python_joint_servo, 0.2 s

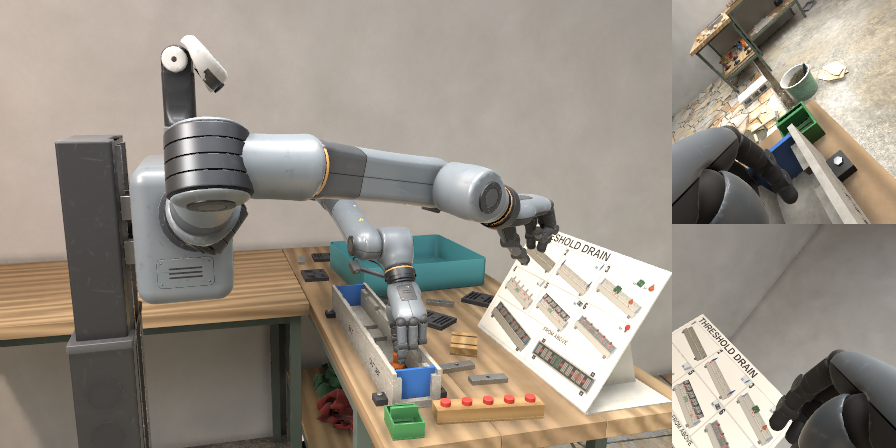R joints 52 116 -52 122 115 -13 -5, 585 -341 331, 46 21 -86, 78 36 50, 19, tips 17 29 124, 25 65 125, 6 64 124, -13 40 67. L joints 81 34 -88 106 84 -39 -5, 449 -140 76, 2 1 -100, 4 100 1, 17, tips 17 -23 124, 25 -68 125, 6 -44 75, -13 -40 67. Torso joints 655. Base. Camera 55 -1111 565, 25 94 -21, 97 -25 0
right.servo_j([0.913, 2.020, -0.912, 2.131, 2.015, -0.235, -0.094])
right.gripper.move(0.019)
right.move_thumb(0.017, 0.029, 0.124)
right.move_index(0.025, 0.065, 0.125)
right.move_middle(0.006, 0.064, 0.124)
right.move_ring(-0.013, 0.040, 0.067)
left.servo_j([1.406, 0.595, -1.535, 1.850, 1.460, -0.673, -0.090])
left.gripper.move(0.017)
left.move_thumb(0.017, -0.023, 0.124)
left.move_index(0.025, -0.068, 0.125)
left.move_middle(0.006, -0.044, 0.075)
left.move_ring(-0.013, -0.040, 0.067)
torso.move(0.655)
base.move(0.000, 0.000, 0.000)

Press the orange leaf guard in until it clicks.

right.servo_j([0.916, 2.022, -0.909, 2.131, 2.016, -0.239, -0.091])
right.move_index(0.025, 0.064, 0.125)
right.move_middle(0.006, 0.063, 0.124)
right.move_ring(-0.013, 0.040, 0.066)
left.servo_j([1.403, 0.603, -1.531, 1.860, 1.453, -0.673, -0.086])
left.gripper.move(0.013)
left.move_thumb(0.017, -0.026, 0.124)
left.move_index(0.026, -0.068, 0.125)
left.move_ring(-0.013, -0.040, 0.066)
torso.move(0.653)
